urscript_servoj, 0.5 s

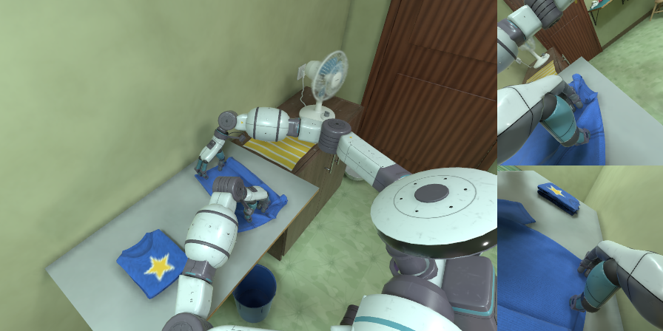R joints 121 37 -82 62 -67 67 128, 936 -201 22, 0 1 -100, 33 94 1, 57, tips 22 19 154, 30 97 154, 6 96 155. L joints 109 28 -72 104 96 -71 -29, 643 -107 21, 0 0 -100, 19 98 0, 52, tips 21 -22 153, 29 -94 155, 6 -95 154. Torso joints 287. Camera 267 518 970, 40 -61 -69, -84 -54 0
servoj([2.1044, 0.6420, -1.4383, 1.0745, -1.1720, 1.1648, 2.2382]) # right
rq_move(133) # right
set_thumb([0.022, 0.019, 0.154]) # right
set_index([0.030, 0.097, 0.154]) # right
set_middle([0.006, 0.096, 0.155]) # right
servoj([1.9087, 0.4818, -1.2537, 1.8114, 1.6669, -1.2352, -0.5139]) # left
rq_move(143) # left
set_thumb([0.021, -0.022, 0.153]) # left
set_index([0.029, -0.094, 0.155]) # left
set_middle([0.006, -0.095, 0.154]) # left
set_torso([0.287])

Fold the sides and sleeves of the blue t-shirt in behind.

servoj([2.0973, 0.6398, -1.4385, 1.0699, -1.1719, 1.1608, 2.2322]) # right
rq_move(137) # right
set_thumb([0.021, 0.020, 0.152]) # right
set_index([0.030, 0.096, 0.154]) # right
servoj([1.9038, 0.4806, -1.2565, 1.8087, 1.6623, -1.2335, -0.5166]) # left
rq_move(140) # left
set_thumb([0.022, -0.022, 0.153]) # left
set_index([0.030, -0.096, 0.155]) # left
set_middle([0.006, -0.095, 0.155]) # left
